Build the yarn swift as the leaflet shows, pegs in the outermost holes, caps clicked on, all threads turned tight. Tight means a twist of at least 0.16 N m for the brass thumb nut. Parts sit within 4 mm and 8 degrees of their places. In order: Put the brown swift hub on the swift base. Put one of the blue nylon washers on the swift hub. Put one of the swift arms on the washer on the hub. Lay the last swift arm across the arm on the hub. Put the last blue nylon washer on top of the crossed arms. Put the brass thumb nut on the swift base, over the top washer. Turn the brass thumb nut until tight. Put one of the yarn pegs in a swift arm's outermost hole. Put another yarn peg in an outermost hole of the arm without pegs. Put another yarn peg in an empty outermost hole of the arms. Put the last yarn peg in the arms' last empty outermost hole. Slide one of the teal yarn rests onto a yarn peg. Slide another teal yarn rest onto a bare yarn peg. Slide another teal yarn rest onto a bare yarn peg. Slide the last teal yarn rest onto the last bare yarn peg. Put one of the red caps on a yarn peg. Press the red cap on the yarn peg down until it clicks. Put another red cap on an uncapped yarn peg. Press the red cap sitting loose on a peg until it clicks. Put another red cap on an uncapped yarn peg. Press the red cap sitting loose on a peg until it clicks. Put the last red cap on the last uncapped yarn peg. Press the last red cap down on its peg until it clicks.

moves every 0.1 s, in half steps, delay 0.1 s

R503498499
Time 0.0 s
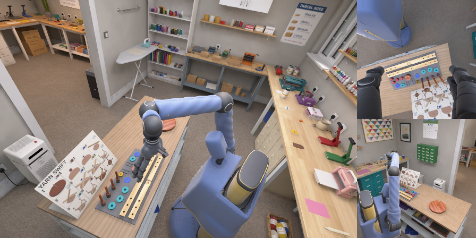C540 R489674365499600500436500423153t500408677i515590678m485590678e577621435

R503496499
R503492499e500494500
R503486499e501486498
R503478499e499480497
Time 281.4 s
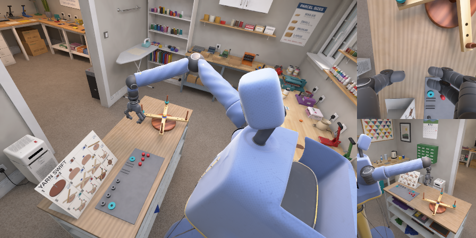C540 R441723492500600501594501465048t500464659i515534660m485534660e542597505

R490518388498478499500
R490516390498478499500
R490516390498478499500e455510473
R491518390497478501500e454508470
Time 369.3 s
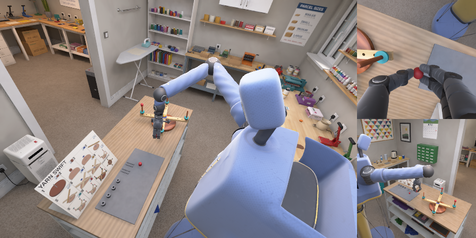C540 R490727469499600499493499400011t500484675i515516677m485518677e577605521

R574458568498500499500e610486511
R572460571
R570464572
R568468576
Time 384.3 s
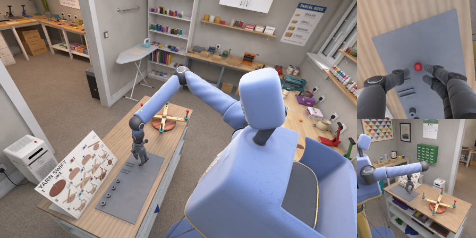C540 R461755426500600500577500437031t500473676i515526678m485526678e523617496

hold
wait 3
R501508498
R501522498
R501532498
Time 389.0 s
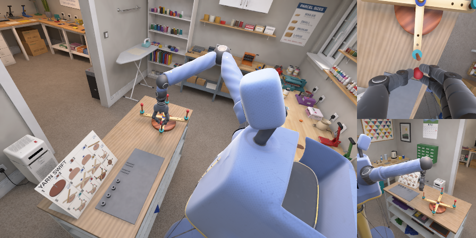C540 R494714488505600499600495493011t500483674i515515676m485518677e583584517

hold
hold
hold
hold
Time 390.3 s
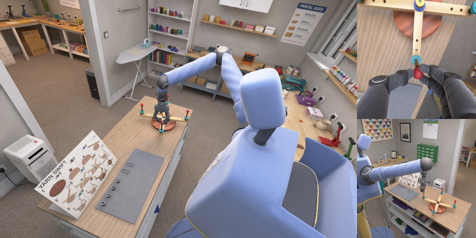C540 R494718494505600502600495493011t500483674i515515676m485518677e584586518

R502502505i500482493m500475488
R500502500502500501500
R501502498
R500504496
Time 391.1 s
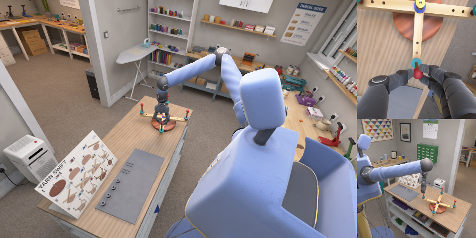C540 R495721495504600502600496493011t500483675i515515677m485518677e584588519

Rm500480491
Rt500518492i500488495
R500496496m500481492
Rt500517493i500489496m500482492
hold
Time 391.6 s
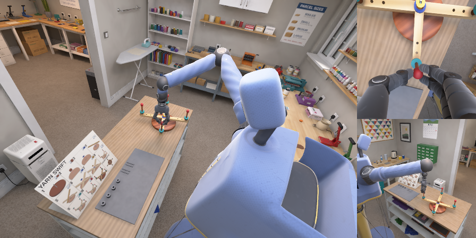C540 R494721495504600502600496493012t500483675i515515677m485518677e584588519

Rt500515494i500490497m500483493
R501498498498500499500t500514494i500492497m500485494
R500498500t500513495i500493497
R497496501496500498500t500512495m500486494
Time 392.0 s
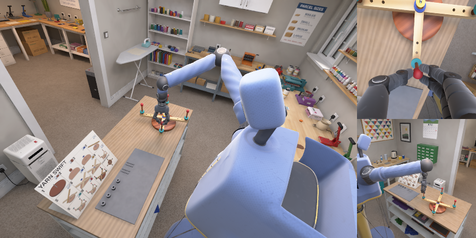C540 R494721495504600502600496493012t500482675i515515677m485518677e584588519

R497496501t500509497i500495498m500490496
Rt500503499i500498500m500496499
Rt500499500i500501500m500501500
Rt500498500i500502500m500502500
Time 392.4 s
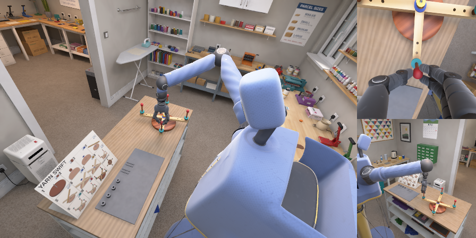C540 R494721496505600500600495493015t500481676i515516677m485519678e584588519

Rt500498500i500503500m500503500
Rt500498500m500503500
Ri500502500
Ri500503500m500501500
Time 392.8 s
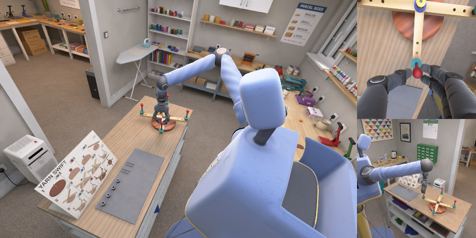C540 R494721496505600500600495493020t500478676i515519677m485522678e584588519

Rt500499500i500503500m500501500
Rt500498500i500503500
hold
R502492496
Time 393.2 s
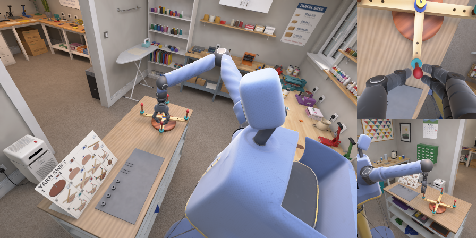C540 R494721496505600500600495493024t500476676i515522677m485523678e584588519

R502486496t500503501i500497501m500497501e501492498
R499482497m500496501
R500478496t500504500i500496500m500495500
R500478494500500504500t500505500i500495500m500494500
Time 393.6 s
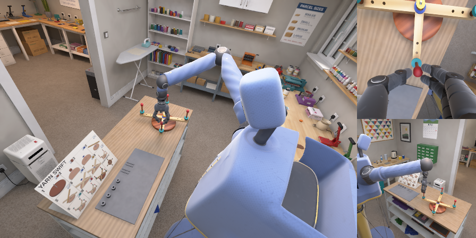C540 R494718496505600500600495493018t500479677i515520678m485520679e585586518

R500480494500500511500t500505500i500495500m500494500
R502486496t500505500i500495500m500494500
R503490499t500505500i500495500m500494500
R499494497t500505500i500495500m500494500
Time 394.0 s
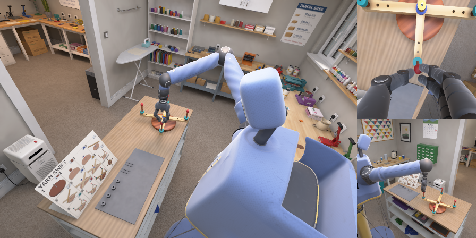C540 R494715495500600500600500493006t500485677i515514678m485513679e590586519

Rt500505500i500495500m500494500
Rt500505500i500495500
Rt500502499i500498499m500497499
R502496496t500506497i500495498m500494497
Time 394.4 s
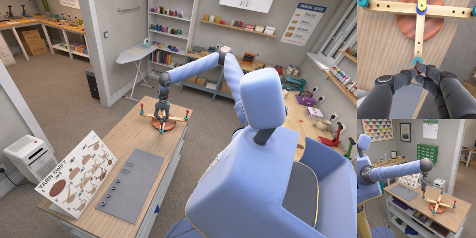C540 R494715495500600500600500493000t500491676i515509678m485507678e590586519

Rt500511495i500491496m500491496
Rt500512495i500491496m500490496
R500500496t500505498i500496499m500495498
R500504496t500499501i500501501m500499500
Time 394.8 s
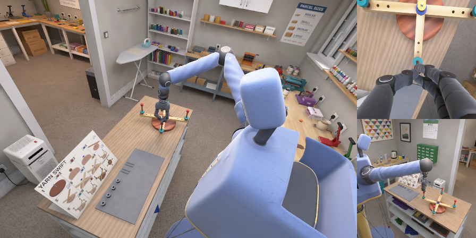C540 R494715495500600500600500493000t500494675i515506677m485505677e590586519

R500506494504500500500
R499508491506500500500m500499500
R499508487506500500500m500499500
R501510487506500500500
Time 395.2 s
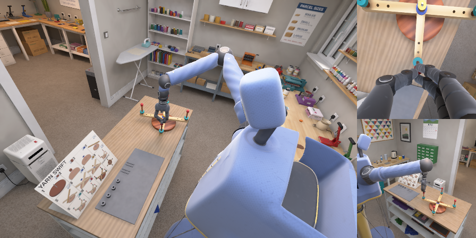C540 R494717494500600503600500493000t500492676i515507678m485505678e587586519

R501510487507500499500
R500512489
R501512492504500500500
R502514494504500500500m500500499
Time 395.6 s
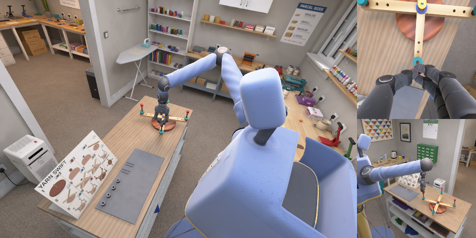C540 R494720493501600507600500493000t500492676i515506677m485505678e584587519

R504518495
R504520495503500499500t500502499
R504522495i500501501m500500501
R504522495t500503499i500500501m500500501
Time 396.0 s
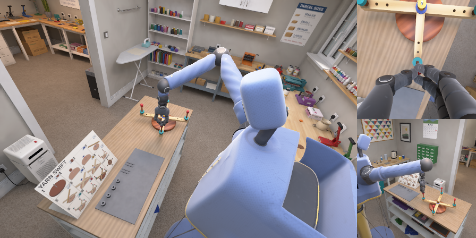C540 R494721492501600509600500493000t500492676i515504676m485504676e583588519

Re497510501
R504520500500500500500
hold
hold
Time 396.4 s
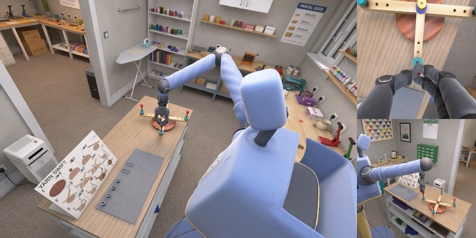C540 R494722492500600510600500493000t500492676i515503675m485502676e582587518

hold
hold
R505522498
R506524496501500498500
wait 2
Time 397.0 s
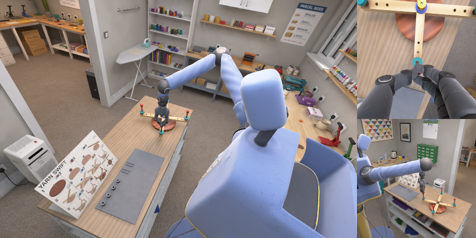C540 R494722492500599510600500493000t500491676i515503675m485502676e582587518

hold
R504516500
R502508501498500499500
R500502500496500500500
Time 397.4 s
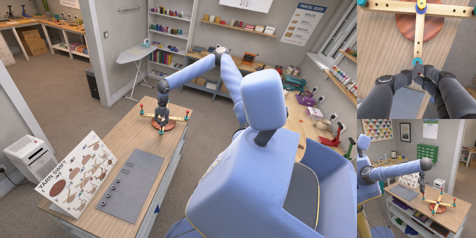C540 R494722492501600510600500493000t500492676i515504676m485503676e582587518

R500494500
R500488500497500501500
R500484500496500500500
R501482503494500500500t500502499i500501500
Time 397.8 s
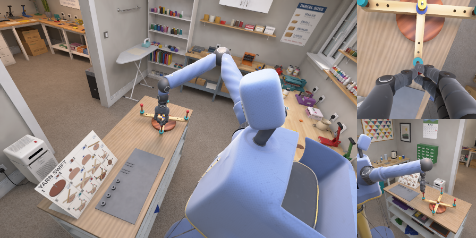C540 R494720493500600507600500493000t500492676i515505677m485504677e584587518

R500480504493500501500
R501478507493500501500
R501476507493500501500m500500499
R501472503496500500500t500492501i500509502m500510501
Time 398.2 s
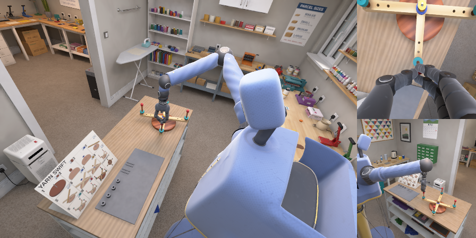C540 R494716495500600501600500493000t500492676i515506677m485505677e589586519

R501464498498500499500t500477502i500521502m500524502e506484496
R499444493t500465501i500536501m500530501e508472492
R495424487t500470500i500531500m500531500e509464489
R489418469t500481498m500521499e499462487
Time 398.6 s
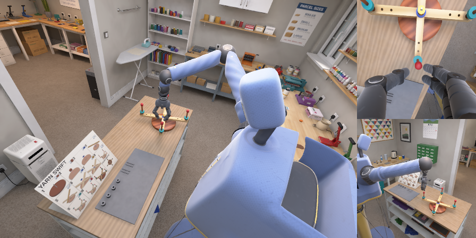C540 R494706495500600500600500493043t500465678i515532679m485529679e591582518

R483420452t500492499e487462484
R472438432e468466482
R465456416e453476483
R464470414e447480482
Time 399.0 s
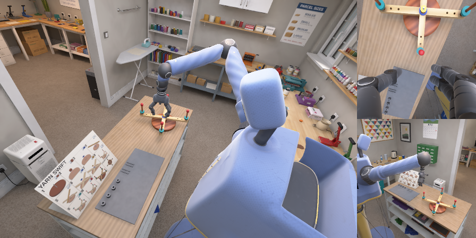C540 R489691483500600501600500493070t500453677i515545678m485545678e589573514

R469482422e452486484
R480488440
R488492460
R495494481
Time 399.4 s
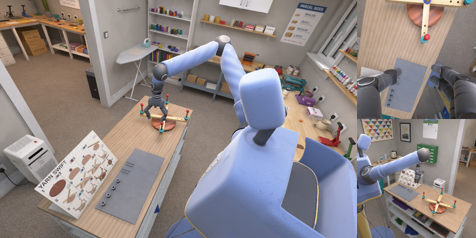C540 R484688468500600501600500493070t500453677i515545678m485545678e577568510

hold
hold
hold
hold
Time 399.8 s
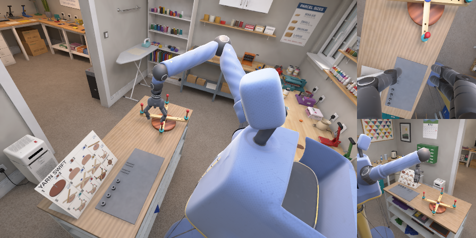C540 R484688467500600500600500493070t500453677i515545678m485545678e576568510

hold
R500498496
hold
hold
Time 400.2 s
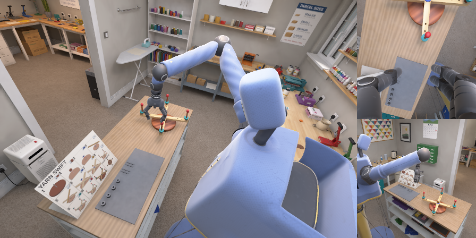C540 R483688467500600500600500493070t500453677i515545678m485545678e576568510

hold
hold
hold
hold
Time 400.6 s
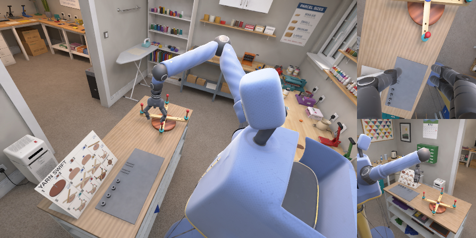C540 R483688467500600500600500493070t500453677i515545678m485545678e576568510

done
